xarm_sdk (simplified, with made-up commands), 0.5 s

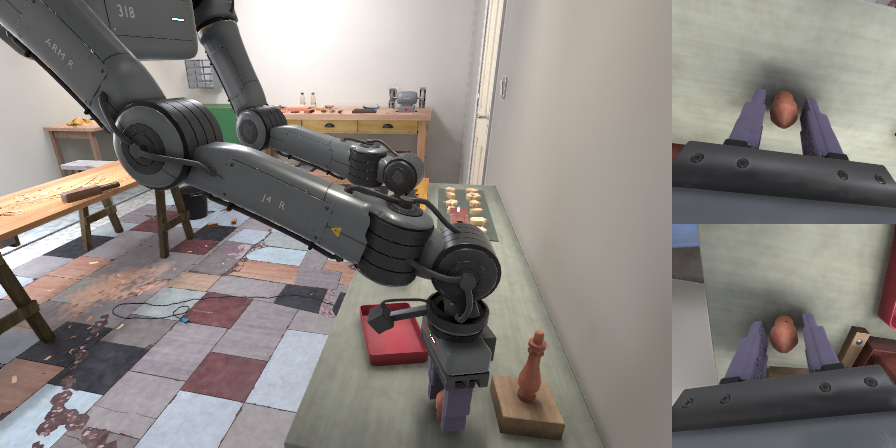R 608 -264 710, 0 0 -100, -34 94 0, 40. L 515 95 711, 0 0 -100, 1 100 0, 40. Base. Camera 570 -662 1123, -23 90 -38, 97 24 -3
right.set_servo_cartesian([607.8, -264.3, 710.4, -179.9, -0.1, -160.4])
right.set_gripper_position(360)
left.set_servo_cartesian([515.3, 94.7, 710.9, 180.0, -0.2, 179.6])
left.set_gripper_position(358)
base.move(0.0, 0.0, 0.0)

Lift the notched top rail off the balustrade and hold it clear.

right.set_servo_cartesian([603.1, -263.7, 753.3, -179.8, 1.2, -161.6])
right.set_gripper_position(433)
left.set_servo_cartesian([515.5, 94.7, 748.3, 180.0, -0.2, 182.1])
left.set_gripper_position(521)
base.move(0.0, -0.2, 0.0)
